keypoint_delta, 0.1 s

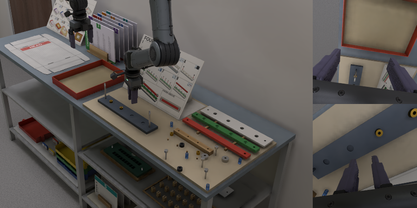R -90 1043 1717, 0 100 0, -40 0 92, 29. L -357 880 1984, 0 100 0, 74 0 67, 94. Base. Camera 1145, 1 53 85, 100 -2 0

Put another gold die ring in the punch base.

R546487474501500501500500500 L500500500500500500500500500 B500500500
